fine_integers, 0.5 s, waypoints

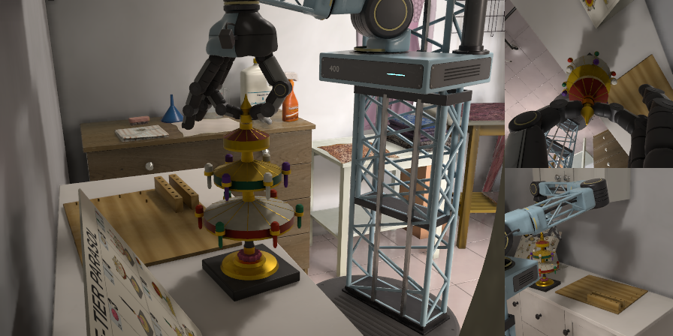R 695 219 1109, 0 1 -100, 57 -82 -1, 14, tips 0 -21 157, 30 95 176, 0 16 159, -30 103 174. Base. Camera 1204 899 1283, -58 -76 -30, -79 61 -2
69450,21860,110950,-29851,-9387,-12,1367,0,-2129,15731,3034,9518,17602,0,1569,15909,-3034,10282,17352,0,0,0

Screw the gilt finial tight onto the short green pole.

69344,21685,111111,-31260,1355,78,31,0,-1556,15486,3034,9484,17617,0,652,15467,-3034,10834,17035,-37,1,0
